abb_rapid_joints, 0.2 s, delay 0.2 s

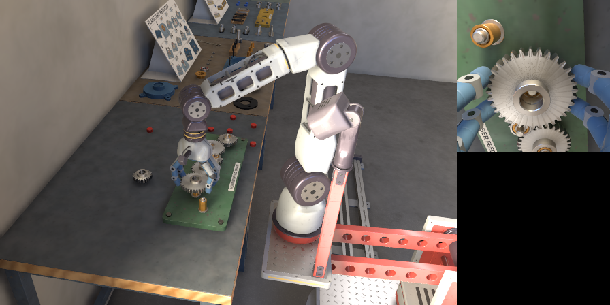R joints -24 -7 122 0 65 33, 638 143 65, 0 0 -100, 99 -16 0, 74, tips 19 -47 147, 18 43 147, -18 43 147, -18 -47 147. Torso joints 185. Base. Camera 403 1109 826, 12 -82 -55, -99 -17 3
MoveAbsJ [-24.0,-6.5,121.8,0.2,64.6,33.1], vmax, fine, tool0;
g_MoveTo 74.2;
Set_thumb [18.8,-46.9,146.8];
Set_index [18.4,43.3,146.6];
Set_middle [-18.4,43.3,146.5];
Set_ring [-18.4,-46.8,146.5];
Set_torso [184.7];
Set_base [0.0,0.0,0.0];

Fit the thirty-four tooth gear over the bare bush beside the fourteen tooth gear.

MoveAbsJ [-24.0,-5.5,123.9,0.2,61.5,33.1], vmax, fine, tool0;
g_MoveTo 59.2;
Set_thumb [18.8,-17.6,142.0];
Set_index [18.4,-0.5,133.7];
Set_middle [-18.4,-0.6,133.6];
Set_ring [-18.4,0.4,133.7];
Set_base [0.0,-0.1,0.0];
